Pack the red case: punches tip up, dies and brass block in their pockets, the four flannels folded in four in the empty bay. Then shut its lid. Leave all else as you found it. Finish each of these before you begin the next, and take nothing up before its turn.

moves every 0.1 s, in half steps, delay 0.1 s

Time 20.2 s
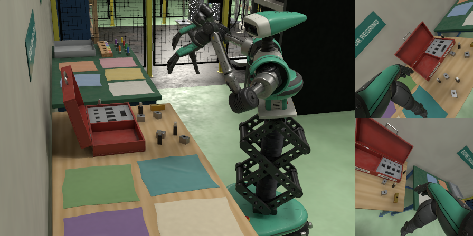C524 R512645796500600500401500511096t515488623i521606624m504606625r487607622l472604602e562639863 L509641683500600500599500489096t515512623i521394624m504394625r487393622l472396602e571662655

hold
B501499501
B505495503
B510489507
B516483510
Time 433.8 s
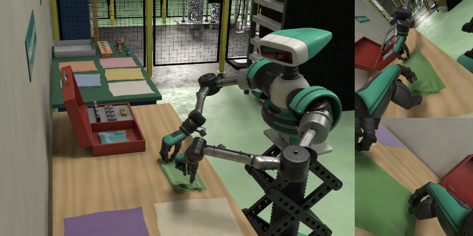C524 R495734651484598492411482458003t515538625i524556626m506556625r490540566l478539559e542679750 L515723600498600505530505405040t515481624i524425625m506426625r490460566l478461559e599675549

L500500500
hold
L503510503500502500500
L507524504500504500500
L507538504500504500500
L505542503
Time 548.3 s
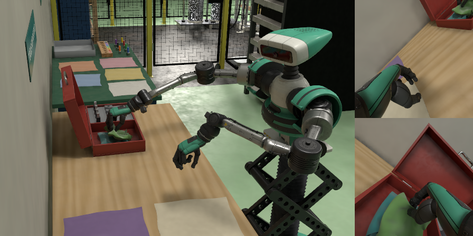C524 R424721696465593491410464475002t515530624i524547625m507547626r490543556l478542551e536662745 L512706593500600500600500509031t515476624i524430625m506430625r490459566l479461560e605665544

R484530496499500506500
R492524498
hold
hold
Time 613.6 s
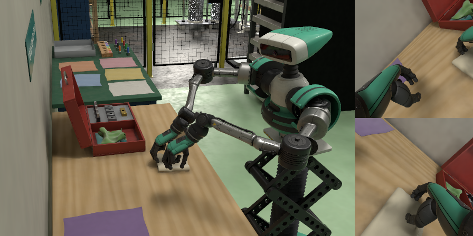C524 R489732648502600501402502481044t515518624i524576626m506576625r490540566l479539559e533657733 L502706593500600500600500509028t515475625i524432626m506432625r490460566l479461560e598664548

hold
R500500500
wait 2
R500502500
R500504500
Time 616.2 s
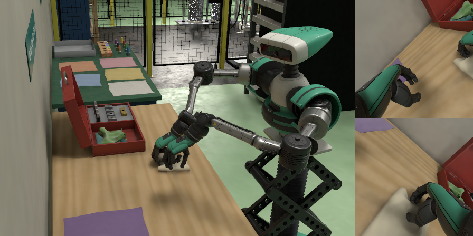C524 R489734648502600500402502482030t514521625i523566626m506566625r490540566l479539559e533659733 L502706593500600500600500509028t515475625i524432626m506432625r490460566l479461560e598664548

R500508502i500496500m500495500
Rt501501500i500496500
Ri500496500m500496500
R502510502i500496500m500496500
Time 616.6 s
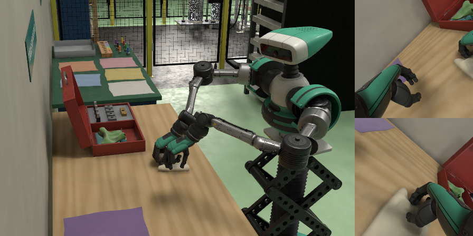C524 R489734648502600500402502482025t515520624i523561625m506561625r490540566l479539559e533659733 L502706593500600500600500509028t515475625i524432626m506432625r490460566l479461560e598664548

Ri500495500m500496500
Ri500495500m500496500
Ri500495500m500495500
Ri500494500
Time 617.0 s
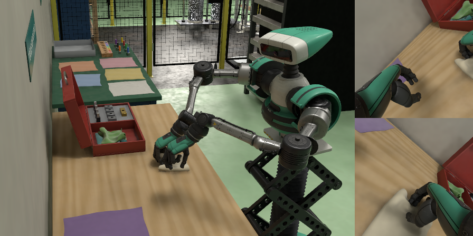C524 R489734648501600500402501482021t515520624i524556626m506557625r490540566l479539559e533659733 L502706593500600500600500509028t515475625i524432626m506432625r490460566l479461560e598664548

Ri500494499m500495500
R502510502i500493498m500495500
Rm500495500
Rm500495500
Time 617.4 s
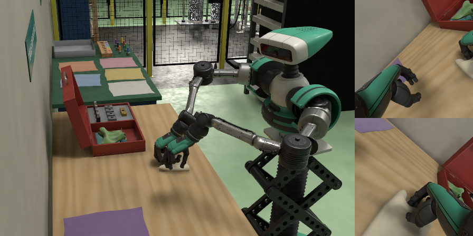C524 R489734648501600500402501482015t515520624i524550625m506551625r490540566l479539559e533659733 L502706593500600500600500509028t515475625i524432626m506432625r490460566l479461560e598664548

Rt501516497i498496498m500496497r500500499
R502508502t502530492i496490496m499491494r500500497l500500497
Rt504540486i495486494m498487491l501500497
R500508502i495486493r500500497
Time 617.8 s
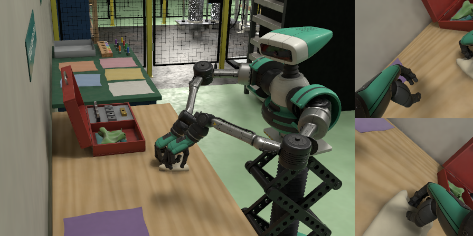C524 R490734648502600500402502482007t516525624i523547624m506547624r490540565l478539559e533659733 L502706593500600500600500509028t515475625i524432626m506432625r490460566l479461560e598664548

Rt503533486i495485492m498486492r500500497l501501498
Rt503534486i495485492m498486492l501501498
Rm498485492r500500497l500500498
R500510502t503535486r500500497l500500498
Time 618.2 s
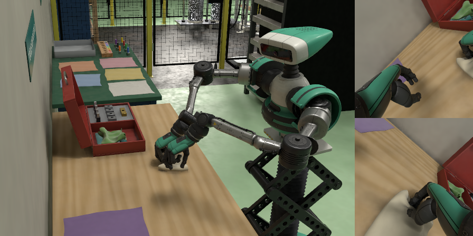C524 R490734648501600500402501482001t516530624i523546624m506545623r490540561l479540555e533659733 L502706593500600500600500509028t515475625i524432626m506432625r490460566l479461560e598664548

Rt503535485l500500498
R500510502m498486491r500501498l500501498
Rr500501498l500501498
hold
Rr499501499l500501499
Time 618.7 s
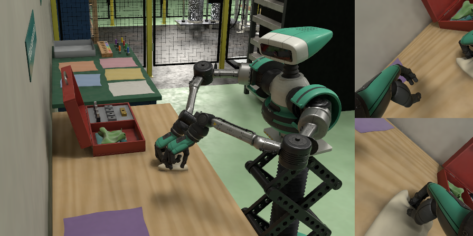C524 R489734648501600500402501482001t517530624i523546624m506545624r490541557l479541552e533659733 L502706593500600500600500509028t515475625i524432626m506432625r490460566l479461560e598664548

hold
Rr499502499
R500508502
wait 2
R500494502
R500486502
R500470502t503535485
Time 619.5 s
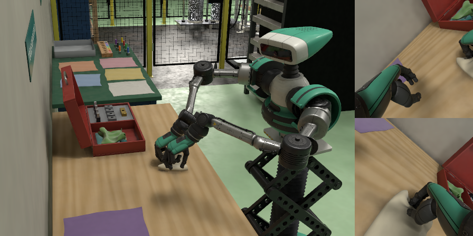C524 R489733648502600500402502482001t517530624i523546624m506545624r490543556l478542551e533658733 L502706593500600500600500509028t515475625i524432626m506432625r490460566l479461560e598664548

R503456503
R505452503500500502500
R505460503
R503470503500500502500
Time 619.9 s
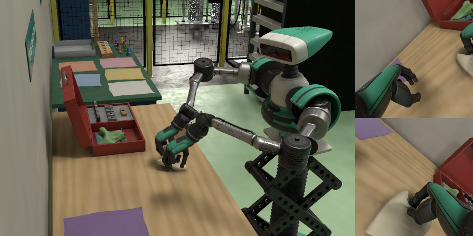C524 R490726649501600500402501482000t517530624i523546624m506545624r490543556l478542551e533655735 L502706593500600500600500509028t515475625i524432626m506432625r490460566l479461560e598664548

R503478503
hold
hold
hold
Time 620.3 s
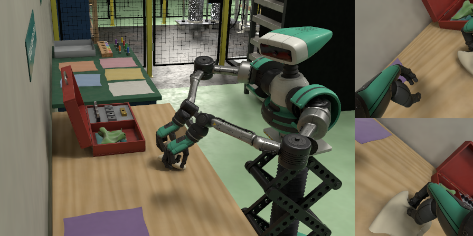C524 R491722649500600500402500482000t517530624i523546624m506545624r490543556l478542551e534653736 L502706593500600500600500509028t515475625i524432626m506432625r490460566l479461560e598664548

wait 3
R503488505
R508474510
R514458520500498502500
R517452526t503535485
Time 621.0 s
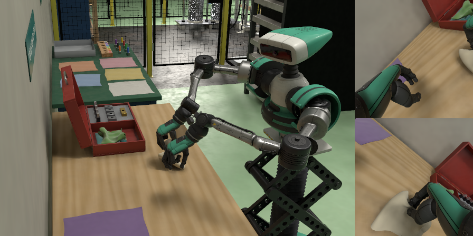C524 R491719650500600500402500482000t517530624i523546624m506545624r490543556l478542551e534652737 L502706593500600500600500509028t515475625i524432626m506432625r490460566l479461560e598664548

R512454538500498500500
R507462549500498498500
R499474557
R494482560500498500500
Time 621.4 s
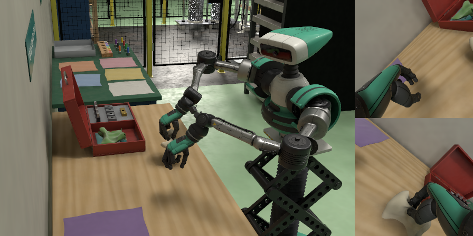C524 R493710659500600500402500480000t517530624i523546624m506545624r490543556l478542551e537649746 L502706593500600501600500509028t515475625i524432626m506432625r490460566l479461560e598664548

R492488562502496500500
R490490561
R488492561
R488492563500498498500
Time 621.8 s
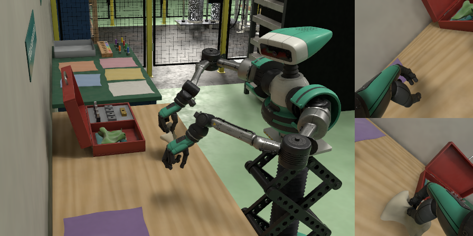C524 R492708670500600500402500478000t517530624i523546624m506545624r490543556l478542551e543649757 L502706593500600501600500509028t515475625i524432626m506432625r490460566l479461560e598664548

R488492563
R484494562500498500500e535502545
R482496562500498500500e533498536
R480496561500498500500
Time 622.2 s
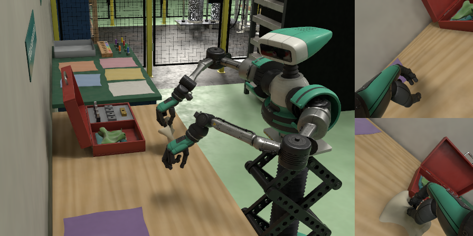C524 R488707684500600500403500477000t517530624i523546624m506545624r490543556l478542551e549649766 L502706593500600500600500509028t515475625i524432626m506432625r490460566l479461560e598664548

R476494560500498500500
R478502561500498500500
R475500558500498500500
R473500557
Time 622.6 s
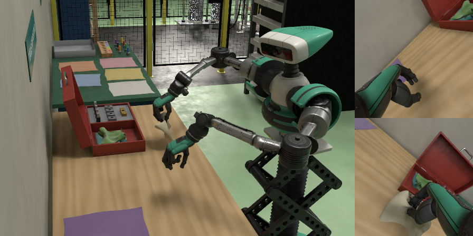C524 R484706696500600500403500475000t517530624i523546624m506545624r490543556l478542551e556650772 L502706593500600500600500509028t515475625i524432626m506432625r490460566l479461560e598663548

R469500554500498500500
R464500551
R454500539499498504500
R447504525499498506500
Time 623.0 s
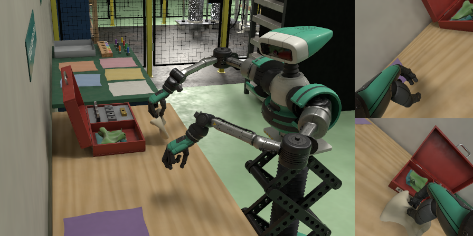C524 R477706707500600500403500474000t517530624i523546624m506545624r490543556l478542551e559651776 L502706593500600500600500509028t515475625i524432626m506432625r490460566l479461560e598663548

R441506507498500508500
R439506496498500508500
R439506488498500508500
R442510487498500508500
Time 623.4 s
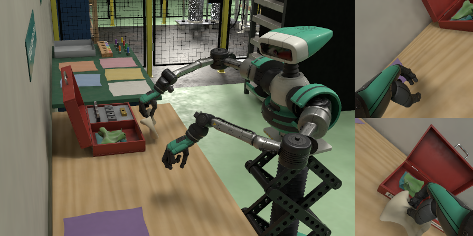C524 R464708708496600498404495474000t517530624i523546624m506545624r490543556l478542551e555652772 L502706593500600500600500509028t515475625i524432626m506432625r490460566l479461560e598663548

R442514487498500510500e470496469
R443516487497500512500e470502469
R442516485497500514500e471506467
R442516483497500514500
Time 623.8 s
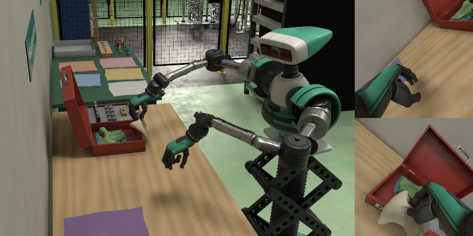C524 R452711705489599497404489474000t517530624i523546624m506545624r490543556l478542551e549652766 L502706593500600500600500509028t515475625i524432626m506432625r490460566l479461560e598664548

R442514485497502514500
R444516485497502514500
R444514485496500516500t503535485
R442512485496500518500
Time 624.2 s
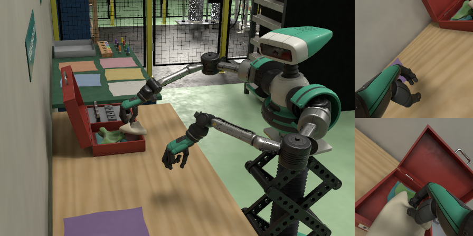C524 R440714701481598495405480474000t517530624i523546624m506545624r490543556l478542551e543654758 L502706593500600500600500509028t515475625i524432626m506432625r490460566l479461560e598664548

R442512485496500519500
R442512485496500519500
R444518485496500518500
R450526486497500514500
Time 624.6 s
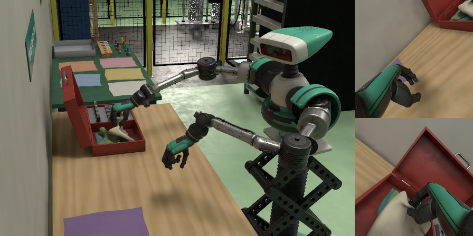C524 R428716698469595491409468475000t517531624i523547624m506545625r490543556l478542551e539658750 L502706593500600500600500509028t515475625i524432626m506432625r490460566l479461560e598664548

R463532490497502512500
R477536495498502508500
R488532497499500506500
R494524499
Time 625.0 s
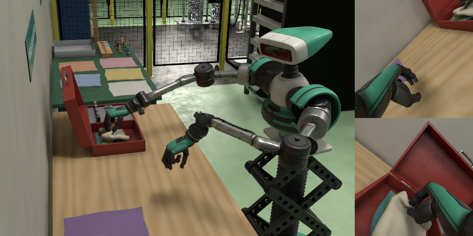C524 R421723696463593490411462476000t517531624i523547624m506545625r490543556l478542551e535664741 L502706593500600500600500509028t515475625i524432626m506432625r490460566l479461560e598664548

R498512500
hold
hold
hold
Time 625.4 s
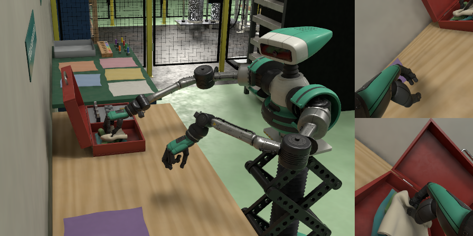C524 R421725696462592490411461475000t517531624i524547624m506546625r490543556l478542551e535666739 L502706593500600500600500509028t515475625i524432626m506432625r490460566l479461560e598664548

R505500503e500508516 Le496508499
R509502504e505506524
R513502505
R514496503
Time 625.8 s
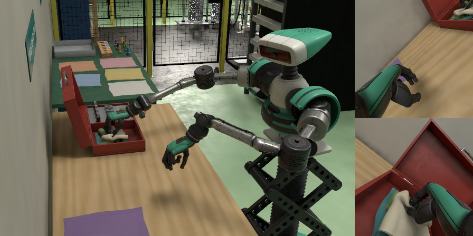C524 R422726696462592490411461475000t517531624i524547624m506546625r490543556l478542551e535667742 L502706593500600500600500509028t515475625i524432626m506432625r490460566l479461560e598665548

R516500504
R514502503
hold
hold
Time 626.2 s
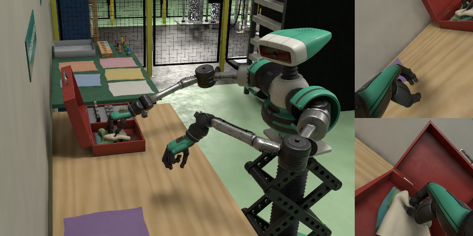C524 R424725697462592490411461476000t517531624i524547624m506546625r490543556l478542551e537667745 L502706593500600500600500509028t515475625i524432626m506432625r490460566l479461560e598665548

R500500500
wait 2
Rt502531487i495487494m498489492
Rt500515495i499503499m500504498r500499502l500499501
Rt498496500i501519502m500519501r500498507l500499504
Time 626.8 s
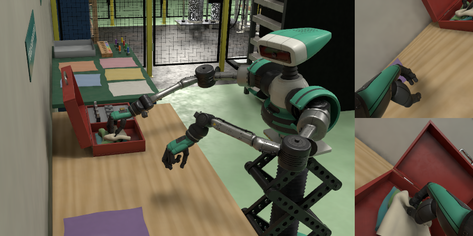C524 R425726697462592490411461475000t517531624i524547625m506546625r490543556l478542551e537667746 L502706593500600500600500509028t515475625i524432626m506432625r490460566l479461560e598665548

Rt498488501i500525502m500522501r500498506l501498505
Rt498483501i500525499m499526500l501499504
Rt499488501i499514499m500515500r500500502
Rt500494500i500505499m500506500r500500502l500500502
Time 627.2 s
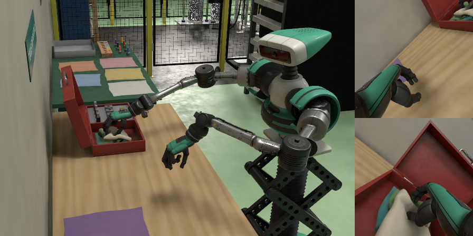C524 R425726697462592490411461475036t515521624i524573625m506572625r490540562l479540556e537667746 L502706593500600500600500509028t515475625i524432626m506432625r490460566l479461560e598665548

Rt500496500
Ri500499500r500500502l500500502
Rt500498500r500500502
hold
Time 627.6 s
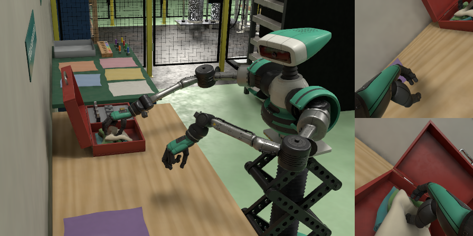C524 R425726697462592490411461475042t515517624i524575625m506575625r490540565l478540558e537667746 L502706593500600500600500509028t515475625i524432626m506432625r490460566l479461560e598665548

Rl501500501
Rt501500500
Rt500501500
Rl500499501
R502496500t500502500i500498500m500497500
R504480501t500504500i500496500m500495500
R506460499500500498500t500504500i500496500
R515438489501500494500t500504500i500496500m500496500
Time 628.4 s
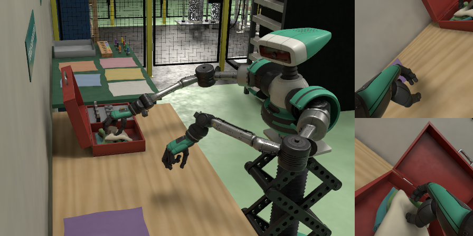C524 R425723697462592490411461475036t515520624i524572625m506571625r490540566l478539560e537666746 L502706593500600500600500509028t515475625i524432626m506432625r490460566l479461560e598665548

R528424478502500492500t500504500i500497500
R540428458503500488500t500502500i500499500
R550442444504500482500t501512498i499494499m500494498r500500498l500501498
R554452434504500481500t500501500i500499500m500499500r501500500l501500500
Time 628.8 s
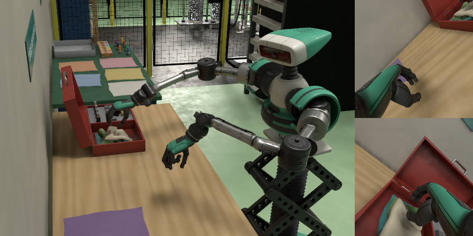C524 R431710692468594491409467475029t515524624i524569625m506568625r490540566l478539560e538659750 L502706593500600500600500509028t515475625i524432626m506432625r490460566l479461560e598665548

R556456435504500481500t501509498i500495499m500496499r500500499l501500499
R567466441504500482500t499496501i501502501m500503501r500500501l500500501
R577478450504500484500
R583492459503500486500i500503501
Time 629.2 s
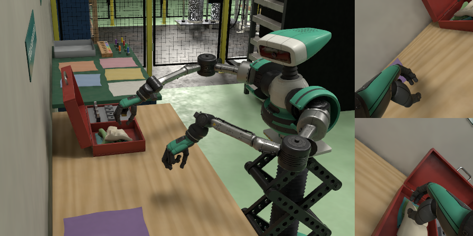C524 R444703679480598494405480475022t516529623i524566625m506566625r490540565l479539559e538653749 L502706593500600501600500509028t515475625i524432626m506432625r490460566l479461560e598665548

R586498464503500488500
R588502465503500488500t500499500
R586502466503500486500e505486507
R577502468503498488500e503482503
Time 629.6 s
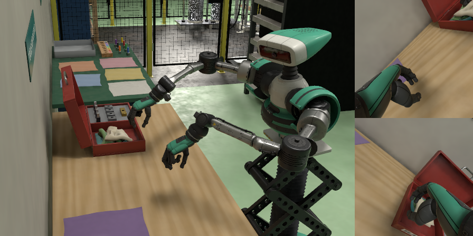C524 R460702673487599496404486475027t515526624i524568626m506568625r490540566l478539560e539651752 L502706593500600500600500509028t515475625i524432626m506432625r490460566l479461560e598665548

R565502474502498490500e502488500
R550500481502500492500
R536502488501500494500
R518500494
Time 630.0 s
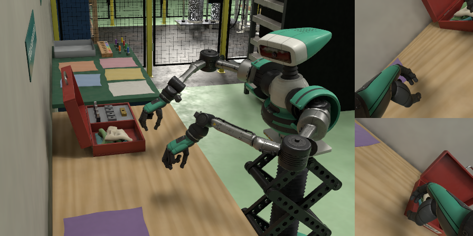C524 R475703668494600498404494474027t515526624i524568626m506568625r490540566l478539560e540649753 L502706593500600500600500509028t515475625i524432626m506432625r490460566l479461560e598665548

hold
R500500500
hold
hold
R491500514t500504500i500494500m500495500
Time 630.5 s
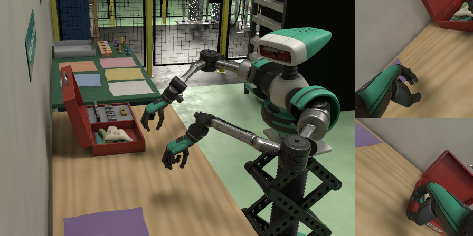C524 R476703667495600498404494474027t515526624i524568626m506568625r490540566l478539560e540649753 L502706593500600500600500509028t515475625i524432626m506432625r490460566l479461560e598665548

R477502530500500502500
R460506550499500506500t500504500i500494500
R449508562498500508500t500504500i500494500m500495500
R443510569498500508500i500494500m500495500
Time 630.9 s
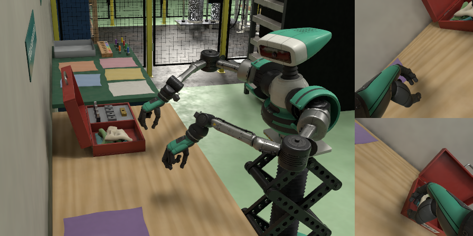C524 R470704674492600498404492474018t515530624i524562626m506563625r490540566l478539560e541650755 L502706593500600500600500509028t515475625i524432626m506432625r490460566l479461560e598665548

R443508569498500508500t500503500m500495500
R443508569498500508500t500504500i500497499m500496500
R443508569498500508500t500504500m500497500
R443510569498500508500t500504500i500499500
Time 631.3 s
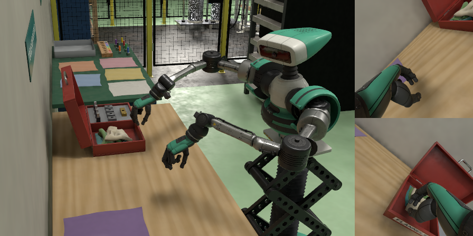C524 R458705688488599496404487474008t515534624i524556625m506557625r490540566l478539560e544652760 L502706593500600500600500509028t515475625i524432626m506432625r490460566l479461560e598665548

R441516569498500508500t500502499i500499500
R442526565498500508500t501510497i499494499m500495498r500500498l501500498
R443534559498500508500t500501500i500499500m500499500r500499500l501500500
R444540555498500508500t500507498i499497499m500497498r500500499l501500499
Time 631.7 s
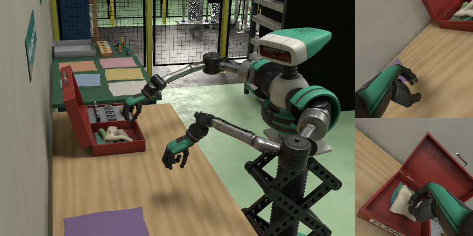C524 R446709701483598495405482474000t516540623i523553625m506554624r490540565l479539559e545655762 L502706593500600500600500509028t515475625i524432626m506432625r490460566l479461560e598665548

R447544552498500508500t499497502i500503501m500503501r500500501l500500501
R461550538
R479552522
R492544508e492510488
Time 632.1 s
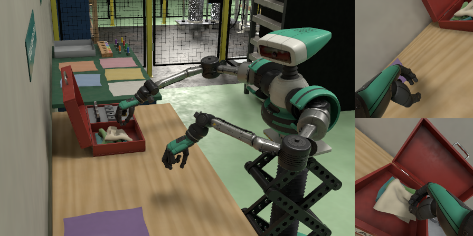C524 R437717710479598494406478474001t515539624i523555625m506555625r490540566l479539559e544659759 L502706593500600500600500509028t515475625i524432626m506432625r490460566l479461560e598665548

R497532503
R500516498
hold
R500500500
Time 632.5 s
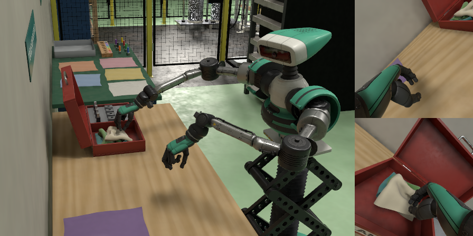C524 R436725711479598494406478474003t515538625i523555626m506556625r490540566l479539560e542661757 L502706593500600500600500509028t515475625i524432626m506432625r490460566l479461560e598665548

hold
hold
R500502500
R500506500
R500510500
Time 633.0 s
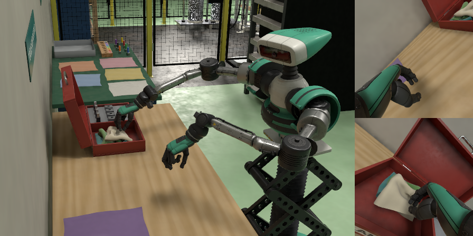C524 R436725711479598494406478474003t515538625i523555626m506556625r490540566l479539560e542661757 L502706593500600500600500509028t515475625i524432626m506432625r490460566l479461560e598665548

R500510500
R498512500
R498512500
R500512500
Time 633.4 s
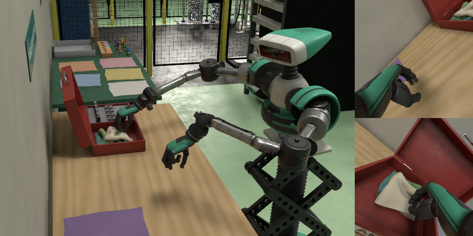C524 R435728711479598494406478474003t515538625i523555626m506556625r490540566l479539560e542662757 L502706593500600500600500509028t515475625i524432626m506432625r490460566l479461560e598665548

R500510500
R500512500
R498512500
R498514500
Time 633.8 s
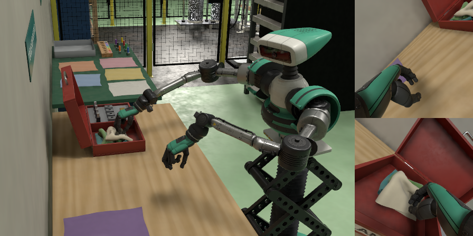C524 R435730711479597494406478474002t515538625i523555626m506556625r490540566l479539560e542663756 L502706593500600500600500509028t515475625i524432626m506432625r490460566l479461560e598665548

R500500500i501501500
R502498502t501499500
R500500502
Rm500500501
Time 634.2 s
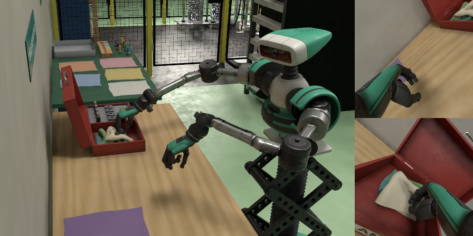C524 R435730711479598494406478474002t515538624i524555625m506556625r490540566l479539560e542663756 L502706593500600500600500509028t515475625i524432626m506432625r490460566l479461560e598665548

Ri500501500
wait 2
Ri500501500
hold
Rm500501500
R500502500
R500504500
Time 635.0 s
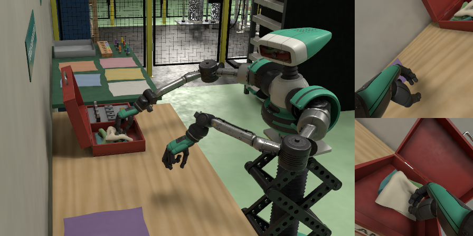C524 R435729711479598494406478474003t515538624i524556625m506556625r490540566l479539560e542663756 L502706593500600500600500509028t515475625i524432626m506432625r490460566l479461560e598665548

hold
Rt500499500
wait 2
Rt500494500i500505501m500506501
R496504501t500487499i500512500m500513500
R494504499t500480499i500520500m500520500
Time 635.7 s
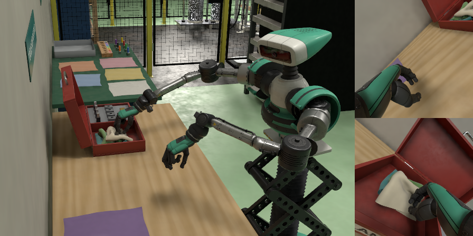C524 R435730711479598494406478474004t515537624i524557625m506556625r490540566l479539560e542663756 L502706593500600500600500509028t515475625i524432626m506432625r490460566l479461560e598665548

R492502498t500479499i499526498m499525498
R494500499t500483500i499528497m499527497
R494500499t500485501i498528496m499528496
R494500499t500485501i500514500m500519499
